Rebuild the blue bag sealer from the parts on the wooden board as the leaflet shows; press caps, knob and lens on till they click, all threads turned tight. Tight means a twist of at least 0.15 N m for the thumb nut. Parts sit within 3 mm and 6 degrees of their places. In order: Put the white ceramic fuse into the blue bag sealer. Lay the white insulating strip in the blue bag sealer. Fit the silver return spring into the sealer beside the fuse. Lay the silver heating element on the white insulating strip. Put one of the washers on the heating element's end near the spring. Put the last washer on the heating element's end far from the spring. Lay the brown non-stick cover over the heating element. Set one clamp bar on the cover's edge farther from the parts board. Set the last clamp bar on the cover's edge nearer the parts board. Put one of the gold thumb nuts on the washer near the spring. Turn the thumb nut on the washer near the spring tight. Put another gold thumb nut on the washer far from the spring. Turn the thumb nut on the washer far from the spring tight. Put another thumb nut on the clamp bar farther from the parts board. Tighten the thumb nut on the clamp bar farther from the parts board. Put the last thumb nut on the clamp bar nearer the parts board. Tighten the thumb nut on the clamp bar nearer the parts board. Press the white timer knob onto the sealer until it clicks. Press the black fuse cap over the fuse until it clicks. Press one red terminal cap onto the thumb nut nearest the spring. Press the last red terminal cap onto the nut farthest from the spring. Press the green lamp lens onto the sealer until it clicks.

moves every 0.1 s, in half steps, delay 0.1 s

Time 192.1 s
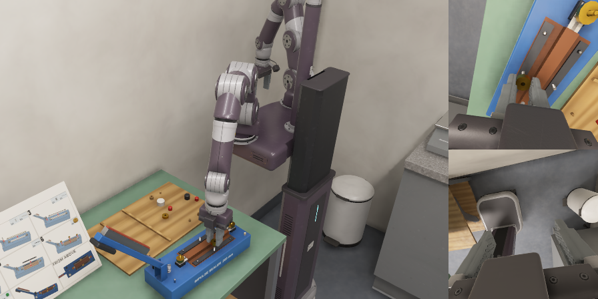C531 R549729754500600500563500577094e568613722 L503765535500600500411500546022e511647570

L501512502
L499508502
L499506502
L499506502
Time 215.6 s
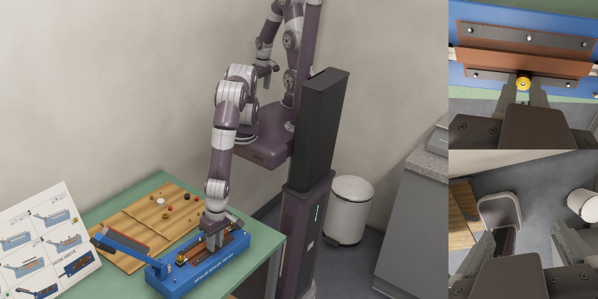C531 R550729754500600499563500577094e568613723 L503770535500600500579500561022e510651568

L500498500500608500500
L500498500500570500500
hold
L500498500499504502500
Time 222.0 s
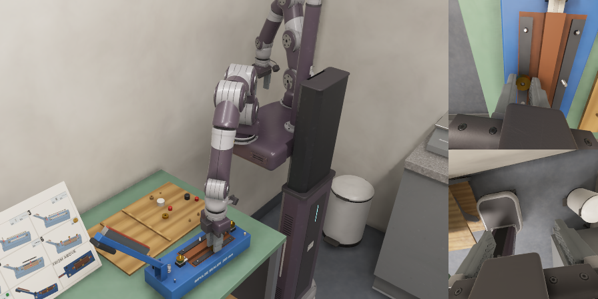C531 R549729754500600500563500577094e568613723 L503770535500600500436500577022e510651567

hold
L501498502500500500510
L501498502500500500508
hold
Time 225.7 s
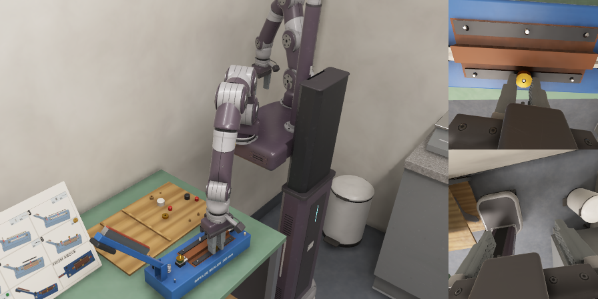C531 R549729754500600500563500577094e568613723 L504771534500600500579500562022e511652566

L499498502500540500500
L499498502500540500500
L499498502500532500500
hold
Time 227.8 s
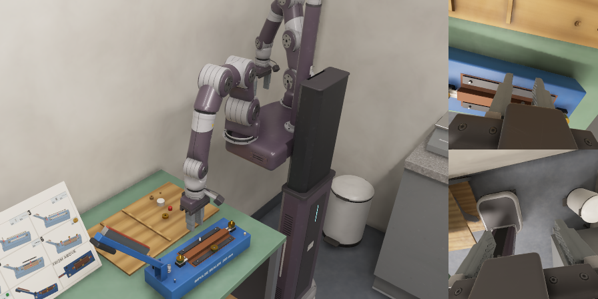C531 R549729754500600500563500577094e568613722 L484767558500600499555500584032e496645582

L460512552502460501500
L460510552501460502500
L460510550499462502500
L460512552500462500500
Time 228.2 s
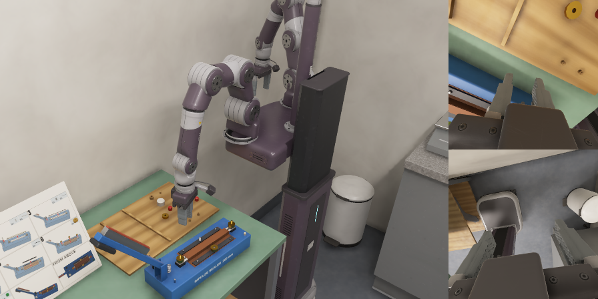C531 R549729754500600500563500577094e568613723 L475769569500600500529500596032e488646587

L460512552500460500500
L460512552499460502500
L460512552501460502500
L460512552501462502500
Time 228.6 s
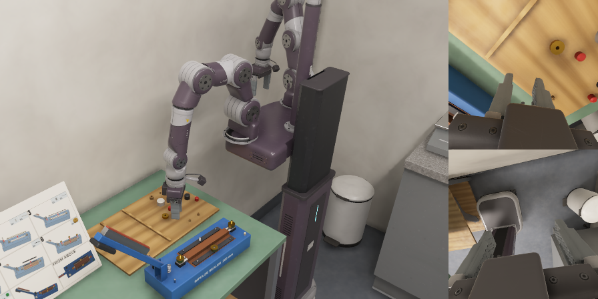C531 R549729754500600500563500577094e568613723 L468772578501600499505501600032e483647592

L460512550500462500500
L466510543500466500500
L472508536501472502500
L482504522501482502500
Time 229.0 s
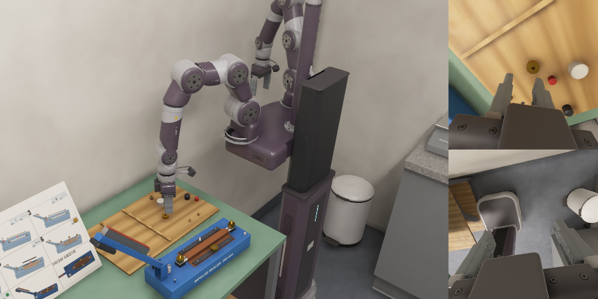C531 R549729754500600500563500577094e568613723 L459775589501600499475501597032e475650600

L493500511
hold
hold
hold
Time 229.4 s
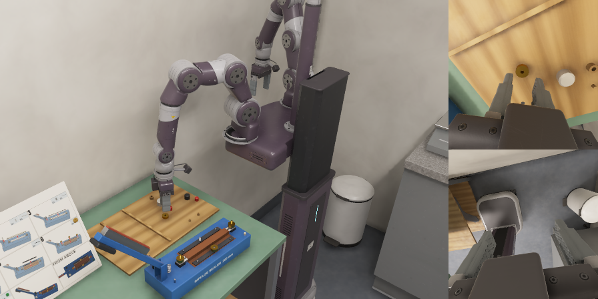C531 R549729754500600499563500577094e568613723 L457775591500600500470500595032e474651600

hold
hold
L501500498
hold
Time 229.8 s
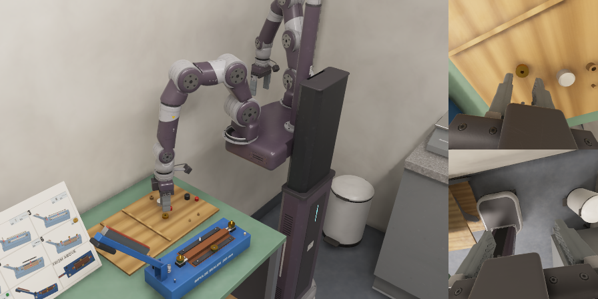C531 R549729754500600499563500577094e568613723 L457775591500600500470500595032e474651600

hold
hold
L502514499
L502530499
L501536498
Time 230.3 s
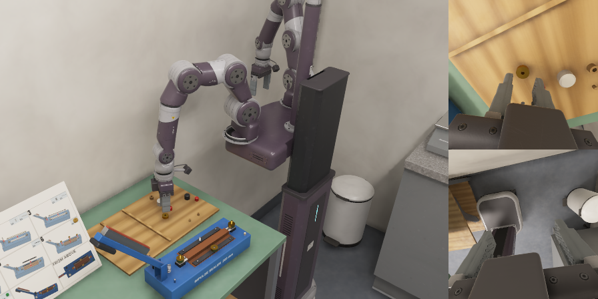C531 R549729754500600499563500577094e568613723 L457776591500600500470500595032e474652600

L501532498
L500524500
L502516501
L502508501
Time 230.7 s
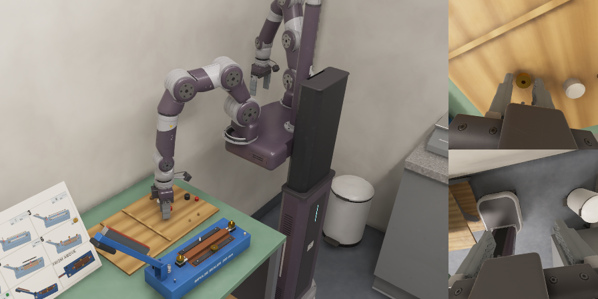C531 R549729754500600499563500577094e568613723 L457783590500600500470500595032e471658598

hold
hold
L500498500500500500495
hold
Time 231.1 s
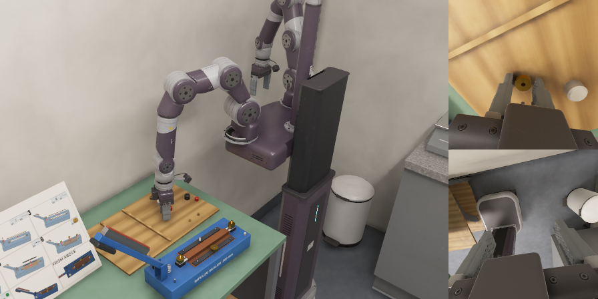C531 R549729754500600499563500577094e568613723 L457785591500600500470500595032e471659598

L502498501500500500495
hold
L502498501500500500495
hold
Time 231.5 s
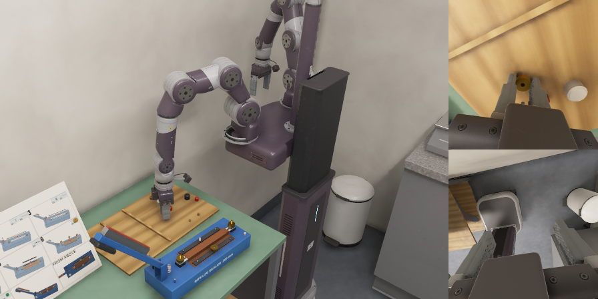C531 R549729754500600499563500577094e568613723 L457785591500600500470500595023e471659598

hold
hold
L506480493500496500500
L515462483500490500500
L530456462500480500500
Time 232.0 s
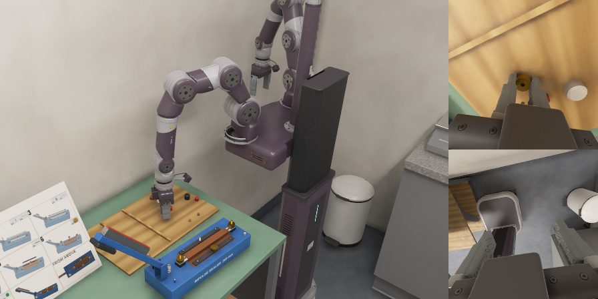C531 R549729754501600499563500577094e568613723 L457782590500600500468500595022e473656597

L546460442500470500500
L556462430500464500500
L561464423500462500500
L561464423499460498500
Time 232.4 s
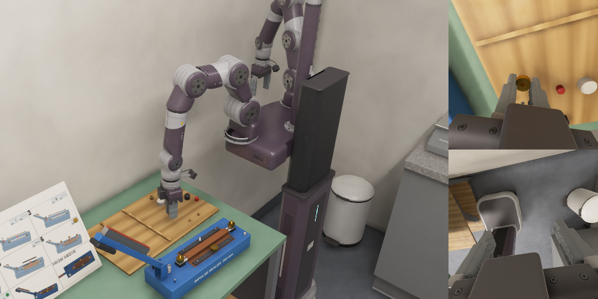C531 R549729754501600499563500577094e568613723 L465775579499600500452499587022e480650591

L559464422499460498500
L562464421499460498500
L562464421499460498500
L559466424499460498500
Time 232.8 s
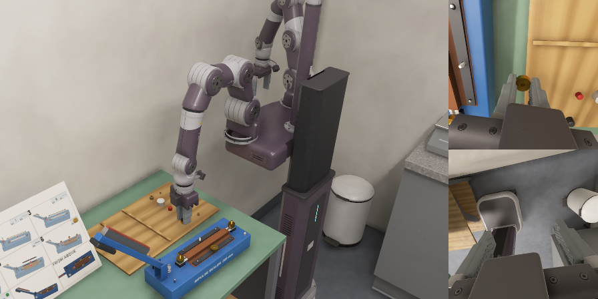C531 R549729754500600499563500577094e568613723 L477768563499600500429499570022e492645583

L556468430498464499500
L544474443500472500500
L531480459501480498500
L518490478499488498500
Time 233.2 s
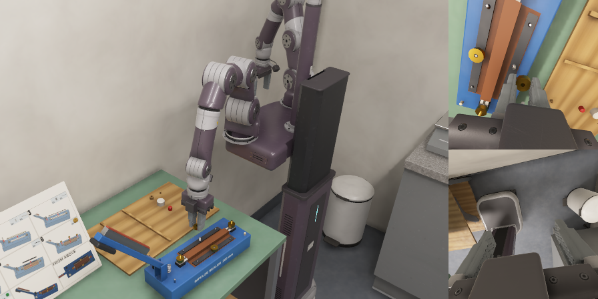C531 R549729754500600499563500577094e568613723 L489761549499600500414499550022e502642578

hold
hold
L499498502
hold
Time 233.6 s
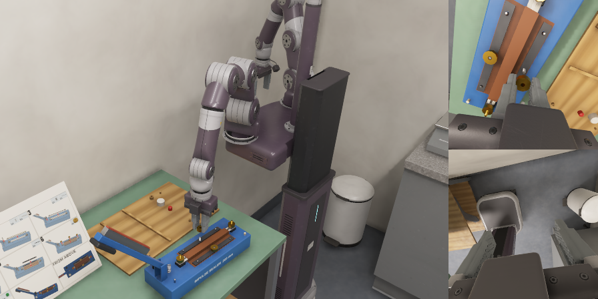C531 R549729754500600500563500577094e568613723 L491760546500600500411500546022e503642578

hold
L499512502
L499524504
L499526504
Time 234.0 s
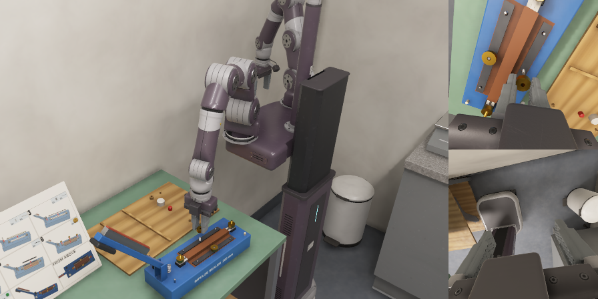C531 R549729754500600499563500577094e568613723 L491763546500600500411500546022e503644576

L499520502
L500514500
L502510501
L501508502
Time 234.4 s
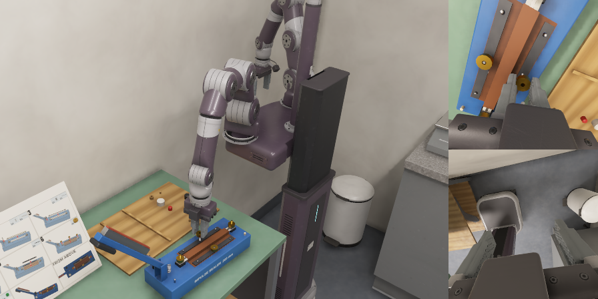C531 R549729754500600500563500577094e568613723 L490766546500600500411500546022e502646575

L501506502
L499506502
L500506500
hold
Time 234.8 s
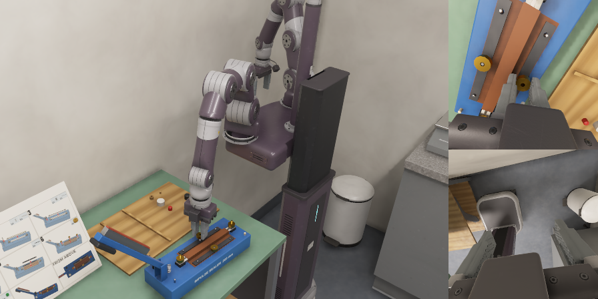C531 R549729754500600500563500577094e568613723 L490768546500600500411500546022e502647574

hold
L501498502
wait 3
L502498501500458500500
L502500501500416500500
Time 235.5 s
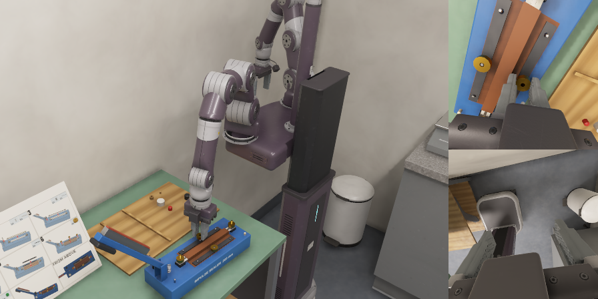C531 R549729754500600500563500577094e568613723 L491768546500600500410500543022e502648574

L502500501500398500500
L499500502500396500500
L499500502500396500500
L502500501500394500500
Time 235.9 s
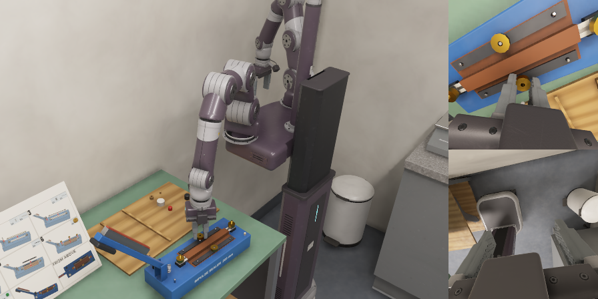C531 R549729754500600500563500577094e568613723 L491769546500600500404500472022e502648574

L502498501498396499500
L501498502498396499500
L501500502500396500500
L501500502500402500500
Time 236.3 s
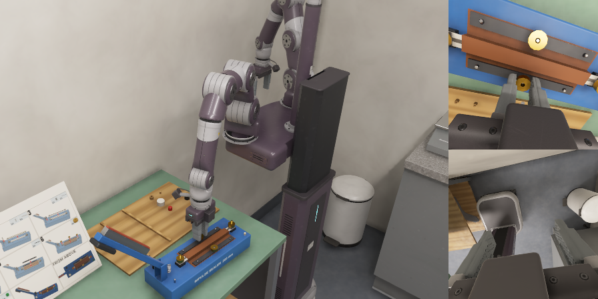C531 R549729754500600500563500577094e568613723 L491769547500600500458500409022e502648573

L500502500500436500500
L499504502
L499502502498504499500
L500502500498520499500
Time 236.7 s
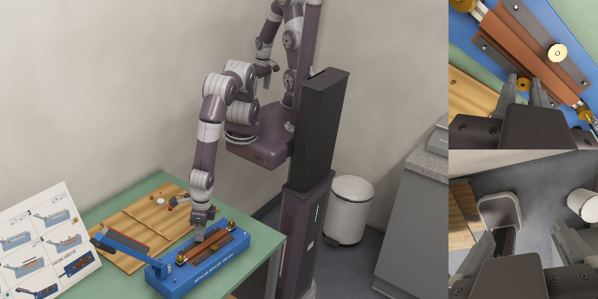C531 R550729754500600500563500577094e568613723 L491770547500600500483500401022e502649573

L500502500500554500500
L500502500502588501500
L500502500502606501500
L500500500500608500500
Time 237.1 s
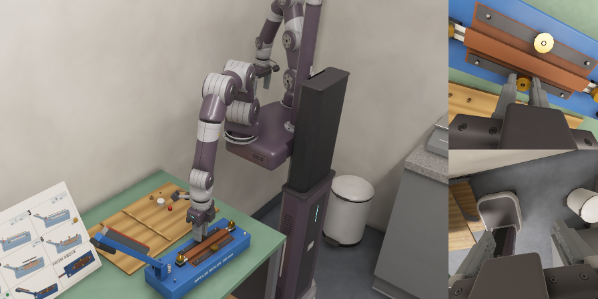C531 R550729754500600499563500577094e568613723 L491770546500600500436500423022e501649573

Re500500500 L500500500500610500500e503504505
L499500502500610500500
L499500502500608500500
L499500502502608501500
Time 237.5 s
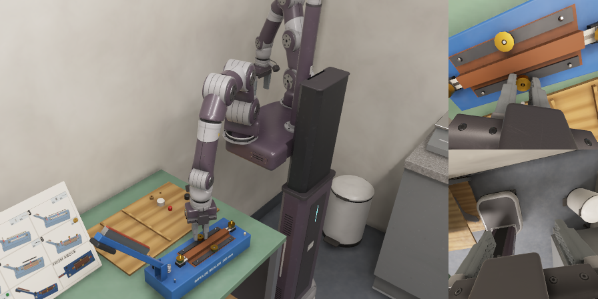C531 R549729754500600499563500577094e568613723 L491770546500600499402500482022e502649574

L499500502502606501500
L499500502500608500500
L499500502500608500500
L499500502500608500500
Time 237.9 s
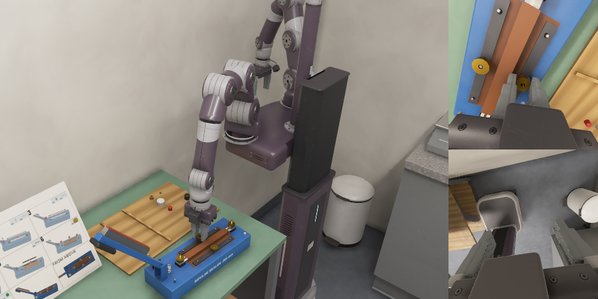C531 R549729754500600500563500577094e568613723 L491770546500600500417500556022e502649574

L499500502500606500500
L499500502500606500500
L499500502502608501500
L499500502502608501500
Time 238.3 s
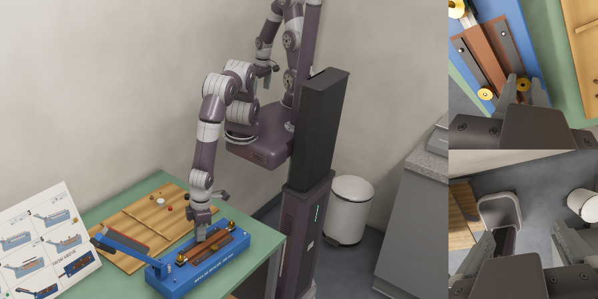C531 R549729754500600500563500577094e568613723 L491770546500600500479500598022e501649574

L499498502500608500500
L501498502500606500500
L501498502500608500500
L501498502499606502500
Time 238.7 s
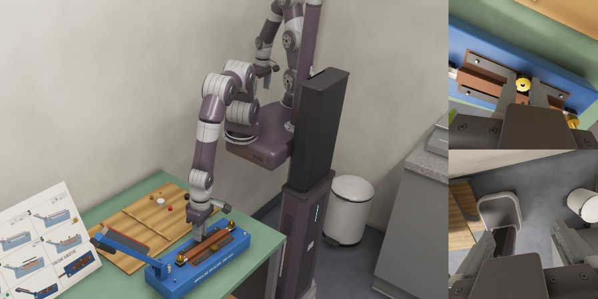C531 R549729754500600500563500577094e568613723 L491770547500600500554500584022e501649573

L501498502500608500500
Re498500499 L501498502500606500500e503504505
L501498502500606500500
L501498502502600501500
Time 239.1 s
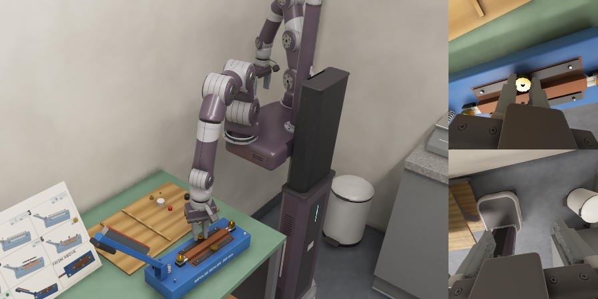C531 R549729754500600500563500577094e568613723 L491770547500600500597500523022e501649574

L501498502502564501500
L499498502500526500500
hold
hold
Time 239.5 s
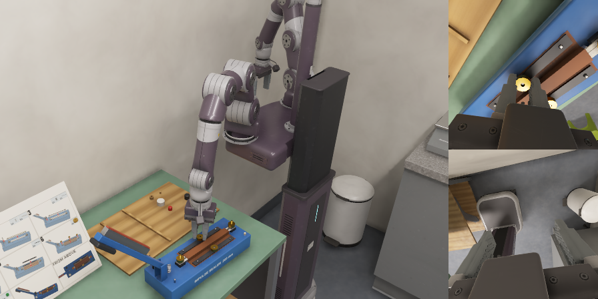C531 R549729754500600500563500577094e568613723 L491770547500600500599500484022e502649574

L499498502500496500510
L499498502500484500509
L500498500500448500500
L502496501500408500500
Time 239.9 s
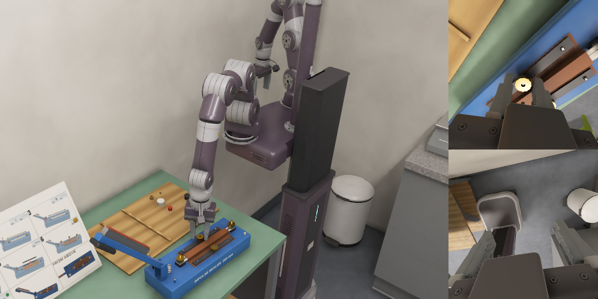C531 R549729754500600500563500577094e568613723 L491770547500600500600500493031e502649574

L502496501500390500500
L502496501500386500500
L500498500498386499500
L499498502498386499500
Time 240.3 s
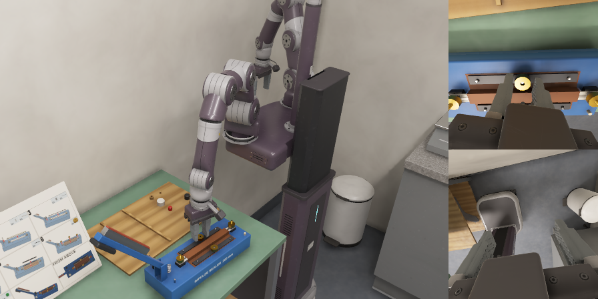C531 R549729754500600500563500577094e568613723 L491769547500600500568500573031e502649574

L499498502500384500500
L502498501500384500500
L502498501500384500500
L499498502500386500500
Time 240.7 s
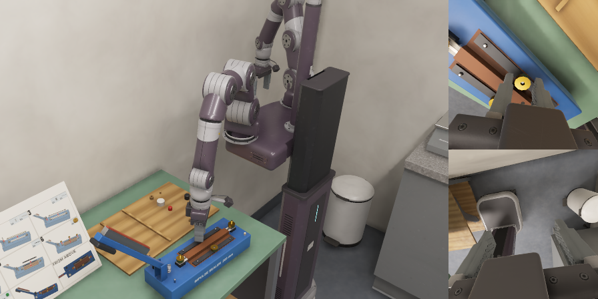C531 R549729754500600500563500577094e568613723 L491769547500600500502500600031e502648574

L500498500500384500500
L500500500500384500500
L500498500500386500500
L499498502500386500500
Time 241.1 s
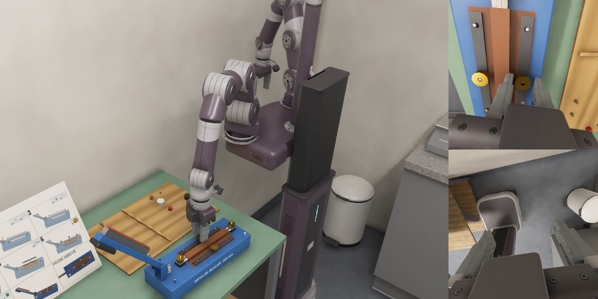C531 R549729754500600500563500577094e568613723 L491769547500600500427500568031e502648574

L501498502500384500500
L502498501500384500500
L502498501500386500500
L499498502500384500500
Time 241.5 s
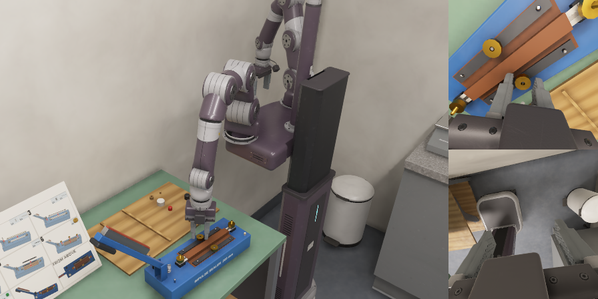C531 R549729754500600500563500577094e568613723 L491769546500600500402500481031e502648574

L499498502500384500500
L500498500500384500500
L502498501500386500500
L502498501500386500500
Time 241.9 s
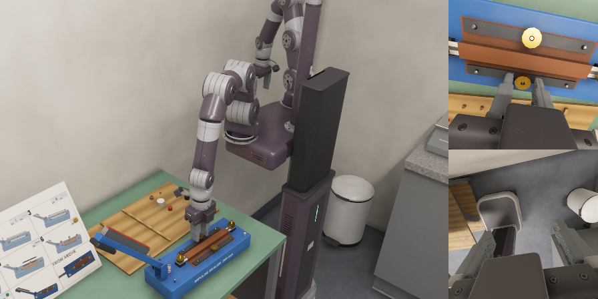C531 R549729754500600500563500577094e568613723 L491769546500600500440500420031e502648573

L501500502500386500500
Re500500500 L499500502501386498500e500504506
L500500500499384498500
L500498500498392499495
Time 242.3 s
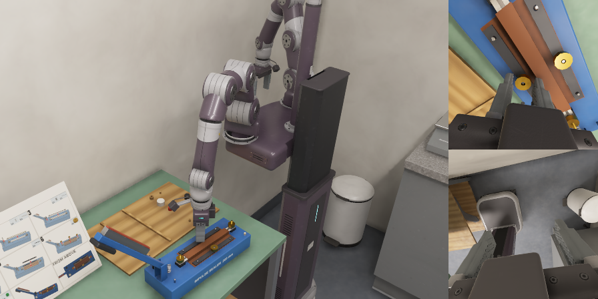C531 R549729754500600500563500577094e568613723 L491769546500600500528500404031e502649574

L501500502500426500500
L501498502500468500495
L500498500500498500500
L500498500500518500495
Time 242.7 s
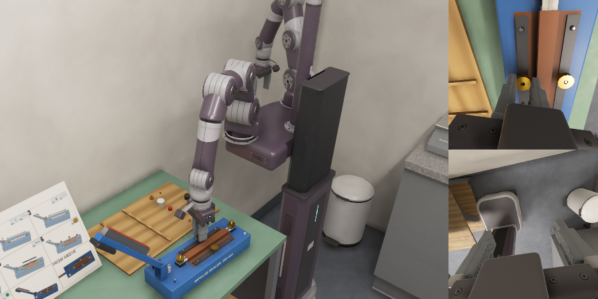C531 R549729754500600500563500577094e568613723 L491769547500600500558500419023e502649574

L500498500500556500500
L500498500499594502500
L500498500499612502500
L500498500500614500500
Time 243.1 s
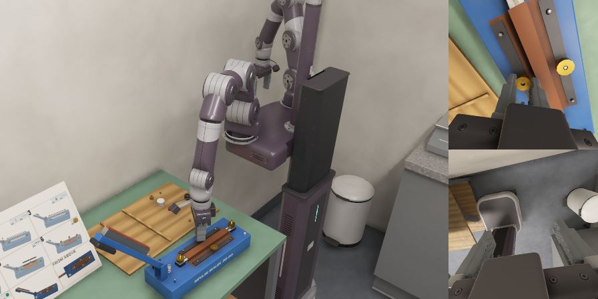C531 R549729754500600500563500577094e568613723 L491769547500600500514500401022e502649574

L500498500500614500500
L500498500499614502500
L500498500499616502500
L500498500500618500500
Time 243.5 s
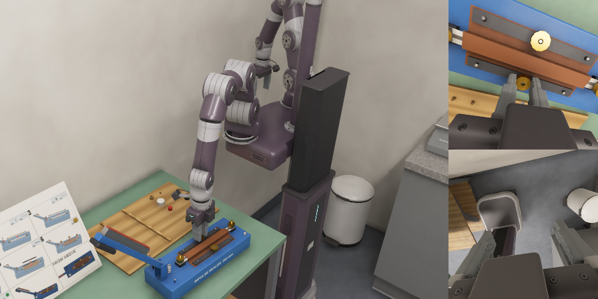C531 R549729754500600500563500577094e568613723 L491769546500600500437500422022e502649574

L500498500500618500500
L499498502500614500500
L499498502500616500500
L499498502500616500500
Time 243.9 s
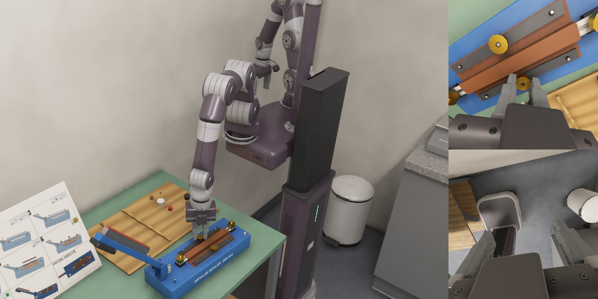C531 R549729754500600500563500577094e568613723 L491770546500600500400500506022e502649574

L500498500500614500500
L500498500502616501500
L502498501502616501500
L502498501500616500500
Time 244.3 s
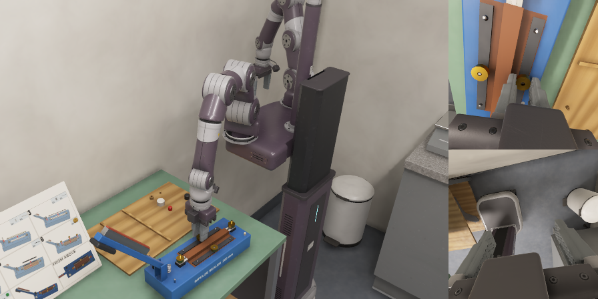C531 R549729754500600499563500577094e568613723 L491770546500600500430500571022e502649573

L502498501499614502500
L502498501500614500500
L502498501500616500500
L500498500500616500500
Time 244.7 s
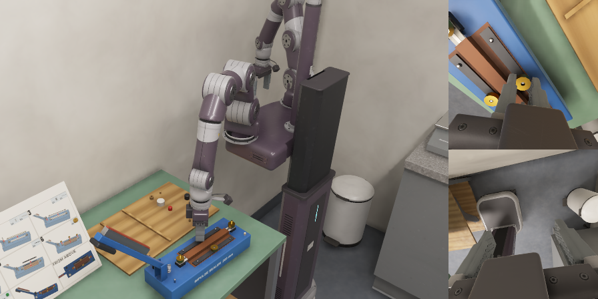C531 R549729754500600500563500577094e568613723 L491770547500600500506500600022e502649573

L500498500500614500500
L500498500499614502500
L500498500499616502500
Re500500500 L500498500500616500500e502504507
